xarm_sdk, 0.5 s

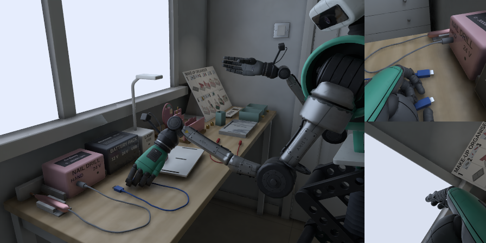R 534 -78 344, 48 86 17, 87 -48 1, 96, tips 15 -12 123, 21 106 124, 4 106 125, -13 107 122, -28 104 102. L 554 476 -2, 46 17 -87, 35 -94 -1, 15, tips 17 -26 107, 18 -68 108, 6 -44 74, -10 -41 66, -22 -39 60. Base. Camera -33 933 417, 62 -73 -29, -77 -64 -1
right.set_servo_cartesian([533.8, -77.6, 344.3, 2.9, -80.1, -121.8])
right.set_gripper_position(850)
right.move_thumb(14.9, -12.0, 123.1)
right.move_index(21.1, 105.6, 124.2)
right.move_middle(3.9, 106.3, 125.3)
right.move_ring(-12.6, 106.7, 121.6)
right.move_little(-28.1, 104.4, 102.2)
left.set_servo_cartesian([554.3, 475.9, -1.9, -179.6, -29.4, 20.0])
left.set_gripper_position(130)
left.move_thumb(17.5, -26.0, 106.8)
left.move_index(17.6, -67.8, 107.8)
left.move_middle(6.4, -43.6, 74.1)
left.move_ring(-10.0, -40.5, 65.7)
left.move_little(-21.5, -38.9, 59.5)
base.move(0.0, 0.0, 0.0)

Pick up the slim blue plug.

right.set_servo_cartesian([533.8, -77.6, 344.4, 3.0, -80.1, -122.0])
left.set_servo_cartesian([549.0, 472.6, -2.7, -180.0, -26.9, 21.9])
left.set_gripper_position(131)
left.move_thumb(17.5, -25.9, 106.8)
left.move_index(17.6, -67.9, 107.8)
left.move_middle(6.4, -43.7, 74.2)
left.move_ring(-10.0, -40.6, 65.7)
left.move_little(-21.3, -38.9, 59.6)
base.move(0.0, 0.1, 0.0)
